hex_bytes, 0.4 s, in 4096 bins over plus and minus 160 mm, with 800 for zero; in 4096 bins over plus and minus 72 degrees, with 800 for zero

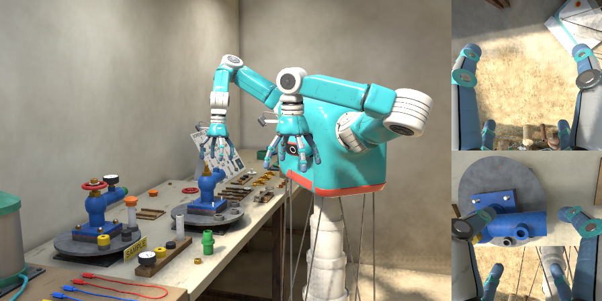R -43 374 1836, -7 99 -13, 95 11 28, 96, tips 0 -55 124, 55 0 123, 0 55 123, -54 0 123. L 170 277 1268, 0 100 0, -26 0 97, 126, tips 0 73 123, 73 0 123, 0 -73 123, -73 0 123. Base. Camera 605, 0 19 98, 100 2 0

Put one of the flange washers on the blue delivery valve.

80E8028018008008003DF8008008008008008008008008008008008008028007FB8008008000008008008008008008008008008008008008007EE8506EE
